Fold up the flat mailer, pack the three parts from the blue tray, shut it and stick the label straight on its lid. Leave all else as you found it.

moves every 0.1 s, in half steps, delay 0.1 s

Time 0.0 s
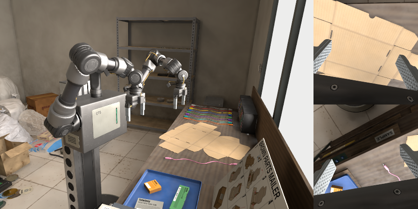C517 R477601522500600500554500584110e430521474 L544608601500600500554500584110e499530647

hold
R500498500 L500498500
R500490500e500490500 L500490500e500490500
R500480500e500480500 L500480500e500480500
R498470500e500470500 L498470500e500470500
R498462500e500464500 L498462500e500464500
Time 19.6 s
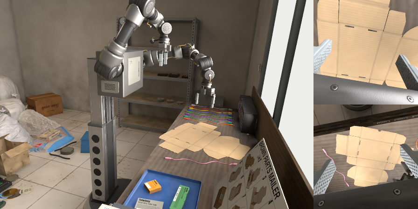C517 R513538597500600500527500596110e483457538 L588607607500600500574500433110e561517658

E367514
E388512
E419509
hold
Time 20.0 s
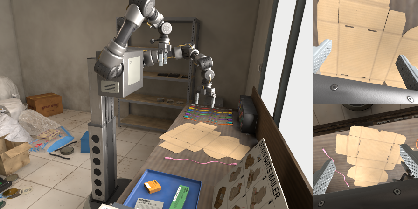C517 R513538597500600500527500596110e483457538 L588607607500600500574500433110e561517658

hold
hold
hold
hold
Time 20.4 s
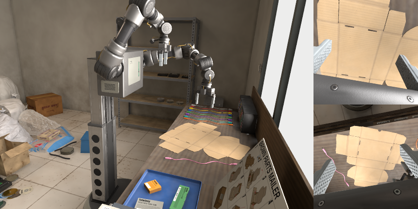C517 R513538597500600500527500596110e483457538 L588607607500600500574500433110e561517658

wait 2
R508518493500520500500 L499522503
R517538486500542500500 L499544507500498500500
R527558478500560500500 L500550509
R532566475500568500500 L503540505
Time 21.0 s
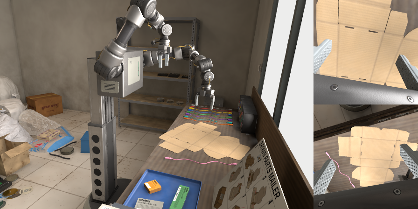C517 R515541595500600500541500591110e486460536 L588611608500600500574500433110e562520658

R531570474500574500500 L502534504500498500500
R528570473500576500500 L497532504
R529570475500576500500 L496530505
R529570475500574500500 L498532505
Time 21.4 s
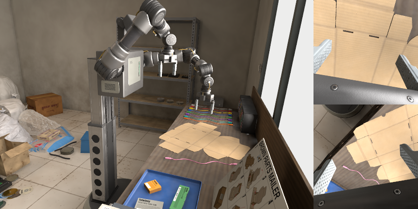C517 R521556590500600500580500559110e497468532 L588619609500600500575501434110e563525659

R530570476500574500500e540544485 L501532506500498500500
R532570475499574498500 L501532506
R529570475499574498500 L500532504
R528570476500576500500 L498532505
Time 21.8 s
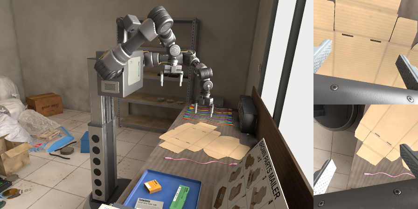C517 R528571585499600500600501509110e506478529 L588626610500600501576501435110e563530659

R529570475500576500500 L498532505500498500500
R529572475499574498500 L500532504
R529576475499574498500 L500530504
R532580475500574500500 L497528504
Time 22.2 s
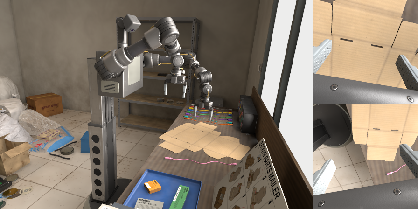C517 R534586579499600500590500456110e514491526 L588632611500600501576501436110e564534659

R533584473500576500500 L499528503499498498500
R533584473499576498500e526568485 L499528503
R531582474501574497500e522566486 L500524504
R531582474501574497500e520570487 L500518504
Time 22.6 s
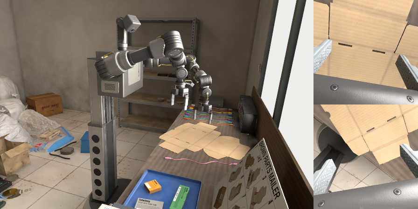C517 R541603574499600500554500416110e521506523 L588639611500600500577500436110e564539659

R531584474500574500500 L499516503
R531584474500574500500 L498514501
R531584474500574500500 L498512501
R529584475499574498500 L501512502500498500500
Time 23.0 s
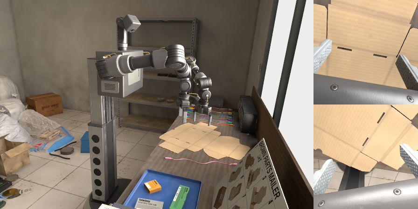C517 R547621568499600500503500400110e525521520 L588642612500600500577500436110e564541659

R529580475499572498500
R529576477499570498500
R522562481500556500500
R514544488500538500500
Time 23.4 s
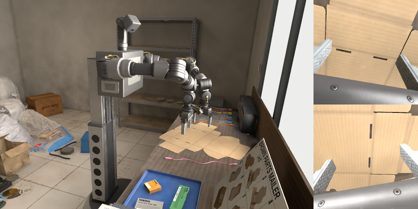C517 R554638563500600500452500412110e526538518 L588644612500600500578500437110e564542659

R508522493499520498500
hold
hold
hold
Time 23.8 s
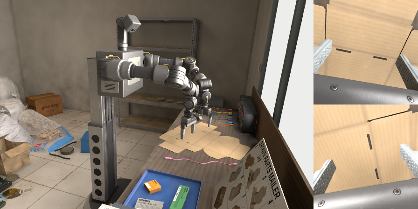C517 R556644561500600500436500423110e526543518 L588644612500600500578500437110e564542659

hold
R502518499502500499500 L500518500
R503536501e500520509 L498536501e500520491
R503544501 L498544501e498526488
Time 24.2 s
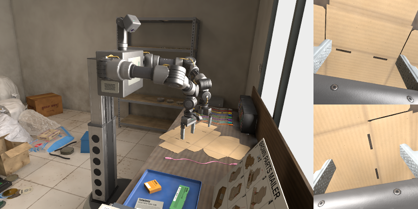C517 R556645561500600500437500423110e526544518 L588645612500600500578500437110e564543659

R504536503 L502538499498500501500e499526489
R501530502 L500532500
R500520500 L498522501
R501512497500498500500 L496510500
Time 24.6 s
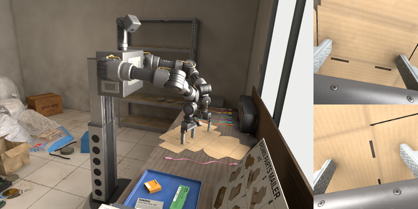C517 R556653562500600500437500423110e526549521 L588653612499600500578500437110e563548657

R503510496500496500500 L494510501500496500500
R508510493500490500500 L490510503500492500500
R513510491502486499500 L487510505500486500500
R517510486502482499500 L481510506498482501500
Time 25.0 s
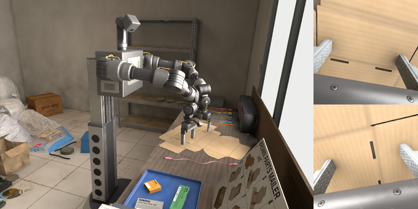C517 R557653561500600500439500421110e526549521 L587653613500600500579500439109e563549657

R521510484500478500500 L476510506498478501500
R524510485502474499500 L472510507500476500500
R524510485502474499500 L469510506500476500500
R528510485502474499500 L471510505498474501500
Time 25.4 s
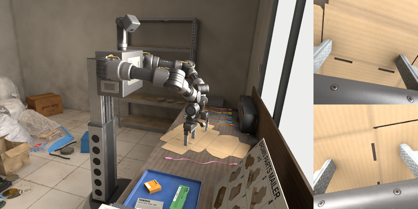C517 R560653559500600500450500413110e527548522 L583653614500600500587500450109e563550661

R528510485502474499500 L471510505498474501500
R527510487502474499500 L471510502500474500500
R524510489502476499500 L470510500500476500500
R520510491502478499500 L475510500500480500500
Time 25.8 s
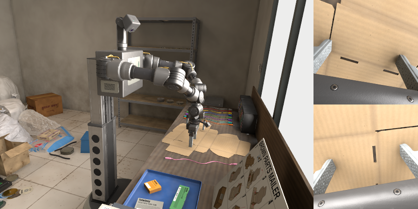C517 R564653557499600500466500406110e527547524 L577653615500600500594500466109e564551664

R517510493502482499500 L479510500498484501500
R514510497502488499500 L486510499500488500500
R510510497502492499500 L490510499
R504510500502498499500e496512493 L497510499
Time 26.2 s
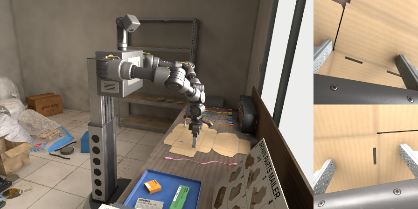C517 R567653556500600500477500403110e528547526 L573653616500600500597500478109e563552666

R500510500502502499500e496516489 L502506499498504501500
Re498514492 L504492498
L500474496
L484462488e504468498
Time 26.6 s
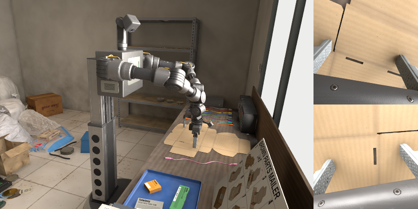C517 R567653555500600500478500403110e527548525 L573653616500600500597500477110e563552667

L464462476501500497500
R500516500 L443476463
R500520500 L430488452500500496500
R500526500 L425496450
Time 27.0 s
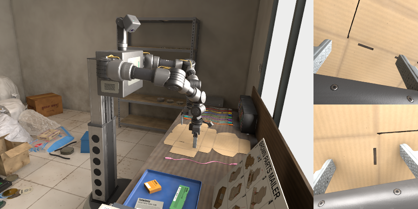C517 R567653555500600500478500403110e527549525 L566646611501600500597499477110e564547664

R500530500 L425498450499500498500
L430498452499500498500
L435498453498500497500
L449498462
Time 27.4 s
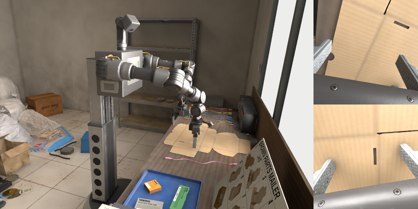C517 R567653555501600500478500403110e527549525 L549644601504600499597496477110e563549654

L464500472
L485502485500500500500e494494473
R500532500 L497502495e498492488
Le500498500
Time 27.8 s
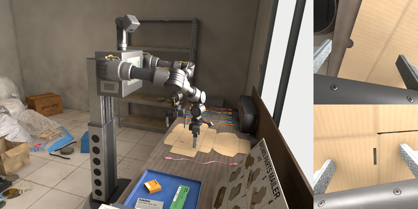C517 R567653555500600500478500403110e527549525 L540644596506600498597494477110e561550646

L506502499
hold
L512510500501504502500
L523522505501512502500
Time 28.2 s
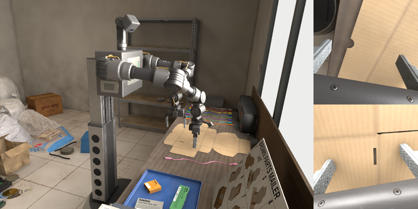C517 R567653555500600500478500403110e527549525 L540644596506600498597494477110e561549646

L531532510500516500500
L534536511500518500500
L530534509501516502500
L524528503501510502500
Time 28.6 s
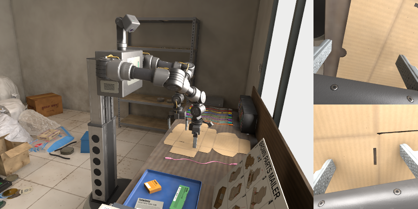C517 R567653555500600500478500403110e527549525 L544649598506600498594494467110e561552649

L518522499500504500500
L516516496
R498532501 L516510496
R496532502501500502500 L518508495
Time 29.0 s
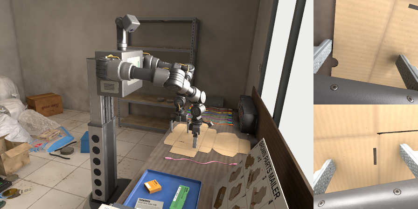C517 R567653555500600500478500403110e527549525 L547653598505600498593495463110e561555650

R495532503 L519508494
R492532502501498502500 L521508493
R490532503 L521508493
hold
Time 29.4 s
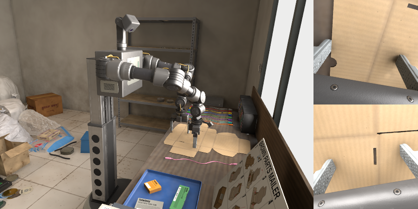C517 R567653555501600500478500403110e527549525 L548653598503600499593497462110e561555649

L521504493
L521500493
L521496493
L520492491
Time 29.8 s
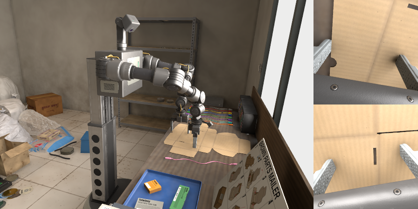C517 R567653555502600500477500403110e527549524 L548653598502600499593497462110e561555649

L518488490
L518486490
L519482489
L521478488
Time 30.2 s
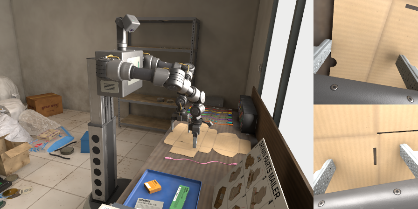C517 R567653555502600500477500403110e527549524 L549652598503600499592496462110e561554650

L523476487
L526476485
R490532503 L528478485
R492532502 L530480484e502474495
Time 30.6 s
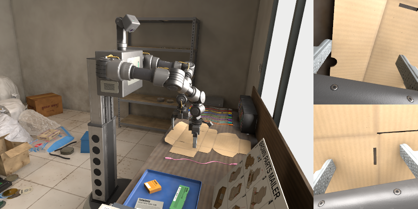C517 R568653555502600500476500403110e527549524 L550647598503600499592497462110e562550650

R495532503 L522486495493498495500e504480511
R496532502502498504500 L509492513488498495500e508492544
R498532501 L497508527486498496500
R498532501502500503500 L484522529490500499500
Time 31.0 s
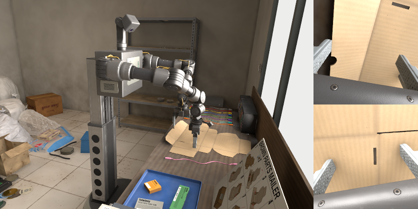C517 R568653555501600500476500403110e527549525 L551643598504600496592494462110e563547653

L486534519493500499500
L496538505
L502534499
hold
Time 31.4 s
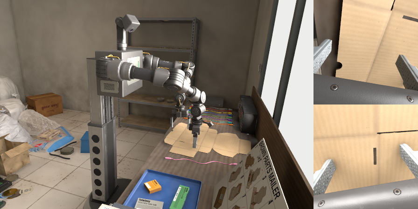C517 R568653555501600500476500403110e527549525 L548649603505599490592491462110e563552660

L506506499
hold
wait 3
L505504497
L510506497
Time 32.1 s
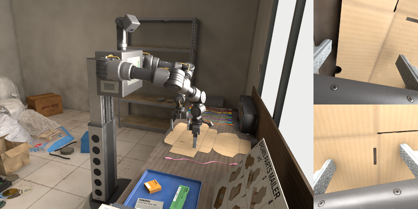C517 R568653555500600500476500403110e527549525 L548651603505599490592491463110e563554660

L510506497
hold
hold
L514510497500502500500
L523516496500504500500
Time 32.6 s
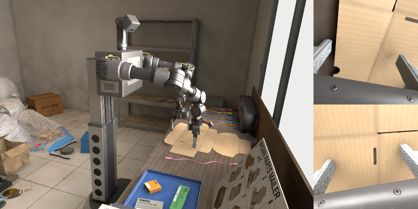C517 R568653555500600500476500403110e527549525 L549651602505599490592491463110e563554660

L525514495
L524504494
L525488491
L528470489
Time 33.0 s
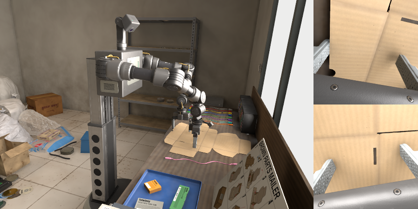C517 R568653555501600500476500403110e527549525 L551653602504600491592493461110e563555660

L531462485
L533464482
L538466481
L541468480
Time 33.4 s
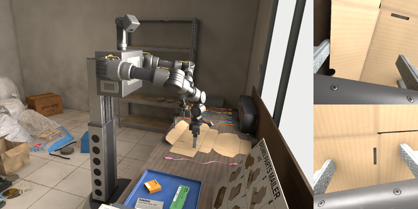C517 R568653555501600500475500403110e527549525 L554646601504600491591493460110e563549660

L546474477497498495500
L552480474495498491500e500476488
L556486473494498489500
L554494477
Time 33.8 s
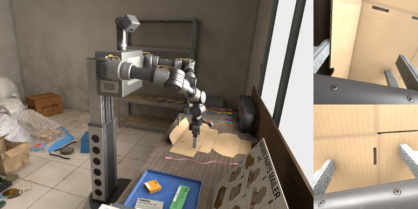C517 R568653555501600500475500403110e527549525 L561639598506599490591491460110e564544659

L541506484497498495500
L528516489
L518526495
L511534496
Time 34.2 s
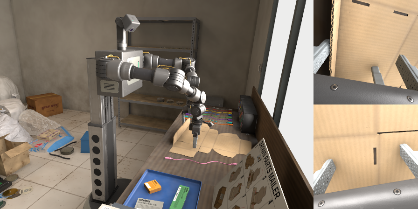C517 R568653555501600500475500403110e527549525 L568639595509599488591487461110e564544657

L508542498502500504500
L506546499505500509500
L506552499506500515500
L507556496507500517500
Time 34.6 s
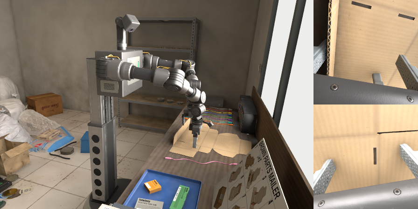C517 R568653555501600500475500403110e527549525 L568645595505599490592492461110e563548655

L509552495
L510544497501498502500
L509534500
L509536500
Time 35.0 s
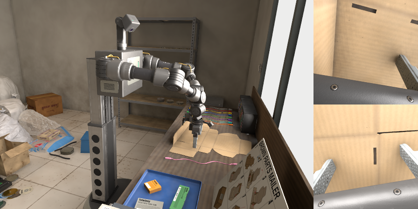C517 R568653555501600500475500403110e527549525 L568653595497600494592501460110e561554651

hold
R496532502502496504500 L509534500
hold
hold
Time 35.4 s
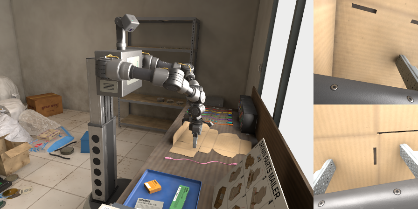C517 R568653555502600500475500403110e527549525 L568653595499600493592498460110e561555652

R485512502502506504460
R472492499502516504500
R462470489501522502500
R457454476500524500500
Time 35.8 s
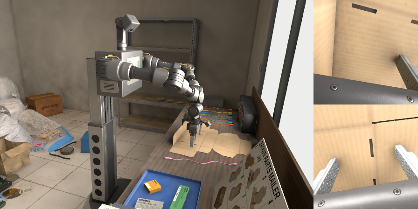C517 R563652556501600500468500405087e527549522 L568654595499600493592498460110e562554652

R446464457500516496500
R437484436499506494500
R432494426496502493500
R429498425496500493500
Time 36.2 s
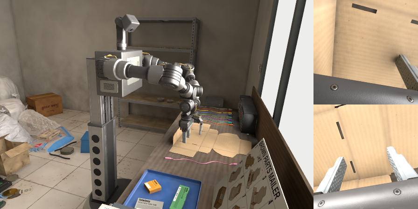C517 R550644546506600498459501409070e522542506 L568654595499600493592498460110e561555651

R430496431495500491500e458482425
R428496439495500491500
R426500465494500489500
R427506497493500488500
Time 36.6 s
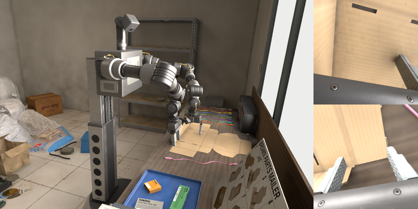C517 R533642533514599495459501409070e513539489 L568654595499600493592498460110e561554651

R445510528493500488500
R468510550494500489500
R512508551496500493500e542504573
R551508538
